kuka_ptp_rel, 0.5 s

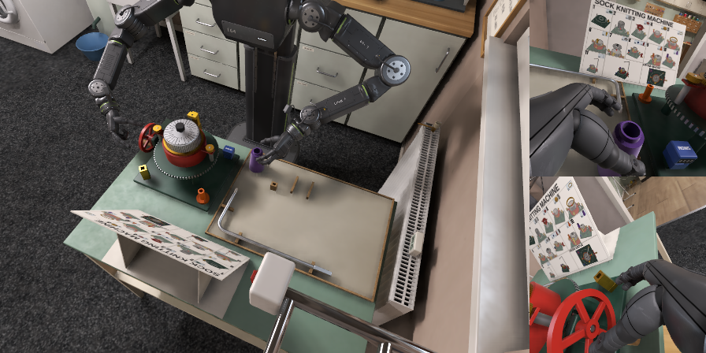R joints 30 57 -49 74 140 -43 1, 531 -265 106, -9 95 -30, 95 0 -30, 78, tips 12 -6 104, 20 84 105, 6 85 105, -8 34 55, -18 33 50. L joints 10 74 -55 125 -26 -19 150, 411 182 112, 21 -79 -57, -97 -26 1, 70, tips 13 2 105, 20 -80 105, 5 -81 106, -8 -33 55, -17 -32 50. Torso joints 711. Base. Camera 1046 425 981, -52 -18 -83, -39 92 4

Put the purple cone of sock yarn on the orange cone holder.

L: PTP_REL {A1 -1.44, A2 -4.95, A3 -0.17, A4 -4.53, A5 -3.54, A6 0.80, A7 0.03}
